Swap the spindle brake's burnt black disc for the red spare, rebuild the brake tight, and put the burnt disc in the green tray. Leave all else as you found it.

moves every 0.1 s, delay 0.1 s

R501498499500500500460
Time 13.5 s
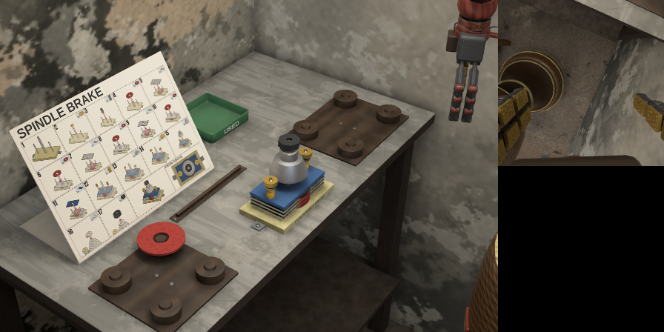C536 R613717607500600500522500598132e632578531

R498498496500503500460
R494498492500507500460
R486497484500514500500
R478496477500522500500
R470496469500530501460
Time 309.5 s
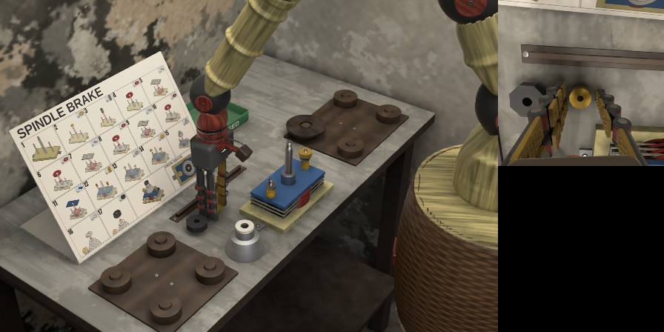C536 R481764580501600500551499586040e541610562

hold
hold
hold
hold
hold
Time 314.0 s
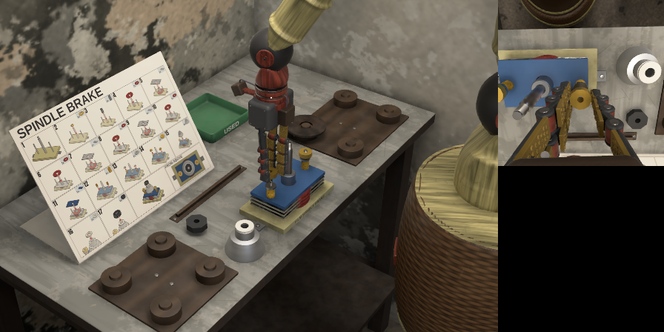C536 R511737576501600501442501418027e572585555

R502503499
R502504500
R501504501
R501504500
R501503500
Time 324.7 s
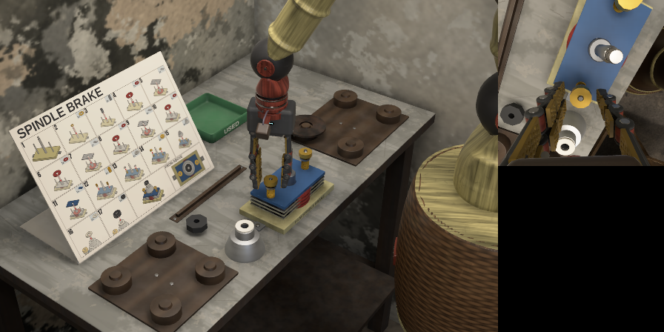C536 R511742575500600500600500494044e569587556

R501499500500440500500
R501499500500440500500
R501499501500440500500
R501498501500440500500
R501498500500440500500
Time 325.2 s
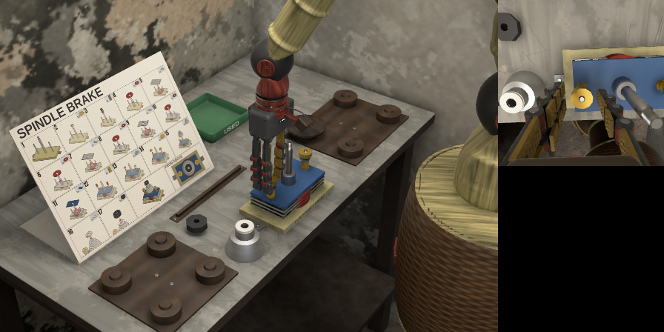C536 R511742575500600500550500587044e569587556

R501499500500440500500
R502499500500440500500
R501499500500440500500
R501498500500440500500
R501498500500440500500
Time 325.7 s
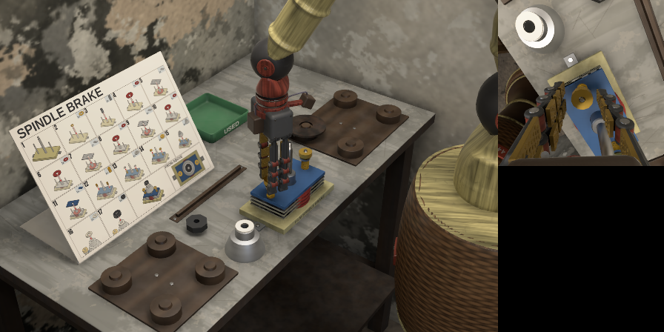C536 R512742575501600500436500576044e569587556

R501498501500440500500
R501499501500440500500
R501499500500440500500
R501499500500440500500
R501498500500440500474
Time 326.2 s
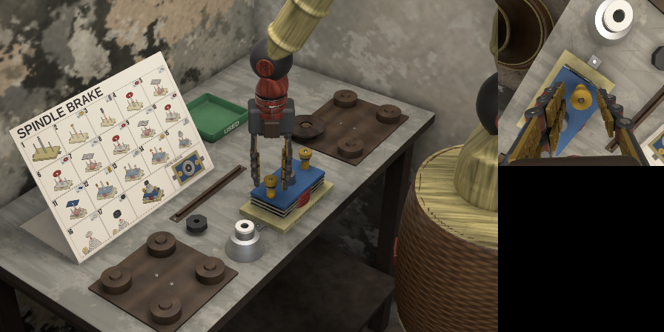C536 R512742575501600500403501476044e568587556

R501498500500440501500
R501498500500444501500
R502499500500465500500
hold
R501499500500498500500
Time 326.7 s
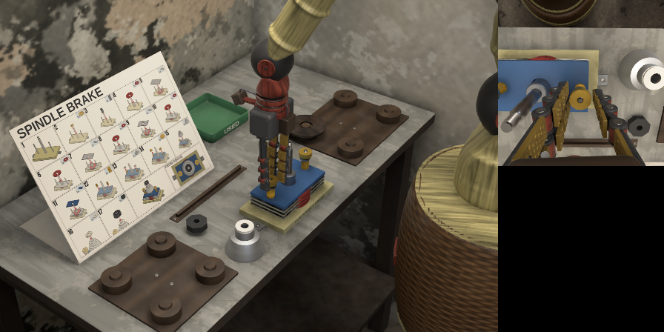C536 R512742575501600500446501416029e569587556

R500498500
hold
hold
R500498500500525500500
R500498500500550500500
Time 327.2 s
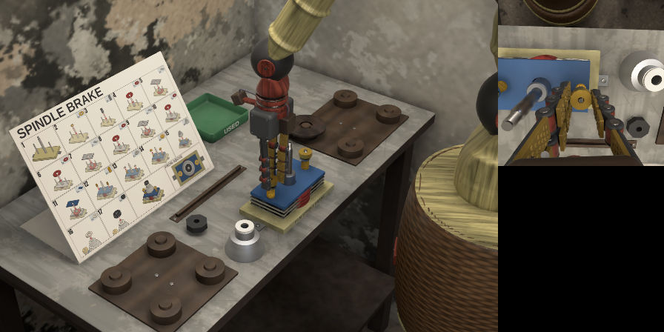C536 R512742575501600500443501418027e569587556

R500498500500560500500
R501498500500560500500
R501498500500560501500
R501498500500560500500
R501498500500560500500
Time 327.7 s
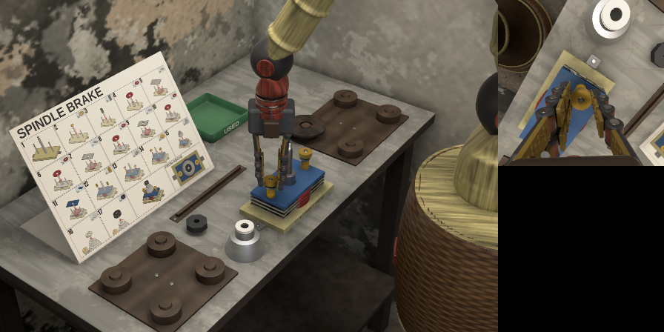C536 R511742575501600500401501513027e569587556

R501498500500561500500
R502498500500561500500
R502498500500560500500
R502498500500560500500
R502498499500560500500
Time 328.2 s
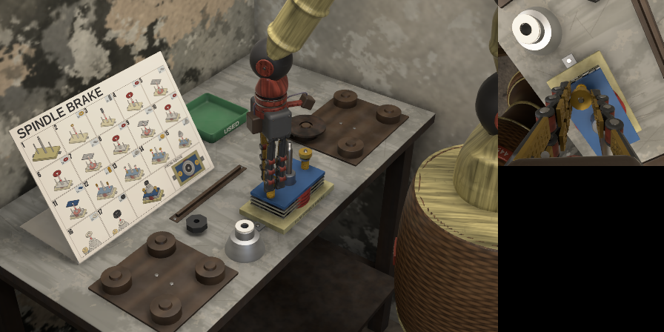C536 R511743576501600500468500595027e568587556

R502498499500560500500
R502498499500560500500
R502498499500560500500
R502498499500561500500
R502498498500561500500
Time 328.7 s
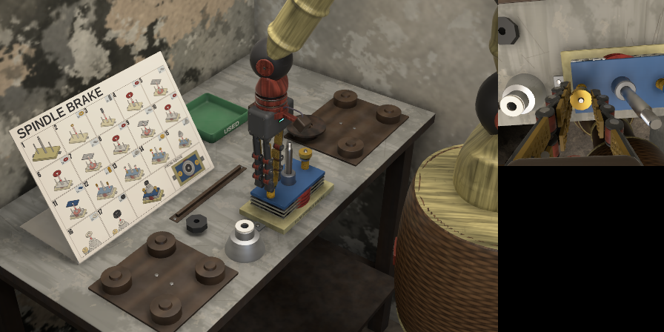C536 R511743576500600500570500571027e568587556

R502498498500560500500
R502498498500560500500
R502498498500560500500
R501498498500560500500
R501498498500560500500
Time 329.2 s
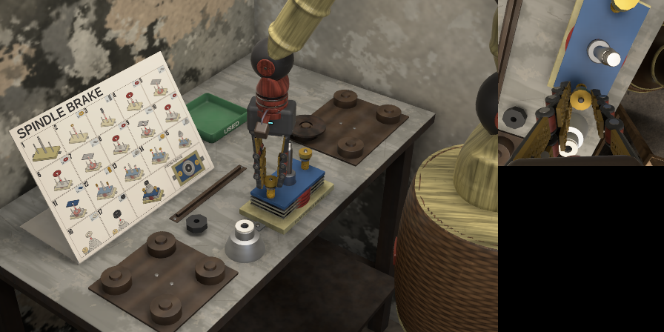C536 R512743576500600500595500468027e569587556

R501498498500560500500
R501498498500560500517
R500498498500560500500
R500498498500552500500
R500498499500511500500
